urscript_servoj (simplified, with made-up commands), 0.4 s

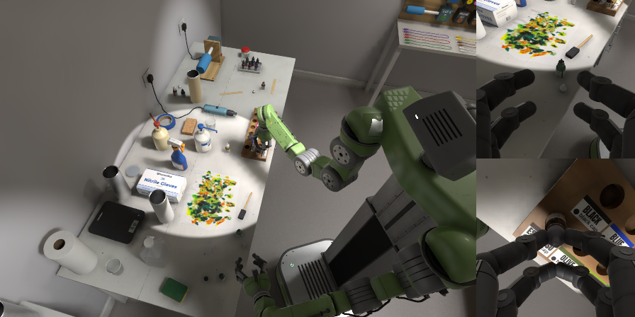R joints 73 0 45 57 136 126 138, 217 -628 73, 0 0 -100, 26 -97 0, 10, tips 18 -12 145, 18 14 146, -18 5 143, -18 -5 143. L joints -2 -18 60 53 98 -111 42, 476 -38 179, 0 -88 -47, -100 0 0, 40, tips 18 28 147, 18 -28 147, -18 -28 147, -18 27 147. Torso joints 737. Base. Camera 611 261 1328, -16 -55 -82, -96 27 1
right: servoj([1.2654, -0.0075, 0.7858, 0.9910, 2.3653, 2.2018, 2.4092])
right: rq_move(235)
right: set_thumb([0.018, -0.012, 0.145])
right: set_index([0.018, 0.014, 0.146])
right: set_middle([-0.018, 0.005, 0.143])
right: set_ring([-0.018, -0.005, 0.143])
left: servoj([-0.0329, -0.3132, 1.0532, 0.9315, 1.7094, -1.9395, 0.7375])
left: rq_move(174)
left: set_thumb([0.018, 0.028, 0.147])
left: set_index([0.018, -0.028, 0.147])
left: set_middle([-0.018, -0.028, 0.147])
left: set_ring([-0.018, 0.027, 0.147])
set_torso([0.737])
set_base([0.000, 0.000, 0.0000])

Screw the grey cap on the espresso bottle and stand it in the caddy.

right: servoj([1.2670, -0.0032, 0.7771, 0.9889, 2.3716, 2.1916, 2.4139])
right: rq_move(255)
right: set_thumb([0.018, 0.010, 0.134])
right: set_index([0.018, -0.020, 0.127])
right: set_middle([-0.018, -0.021, 0.127])
right: set_ring([-0.018, 0.021, 0.127])
left: servoj([-0.0338, -0.3127, 1.0530, 0.9313, 1.7084, -1.9386, 0.7377])
left: rq_move(173)
left: set_ring([-0.018, 0.027, 0.146])
set_base([0.000, 0.000, 0.0003])
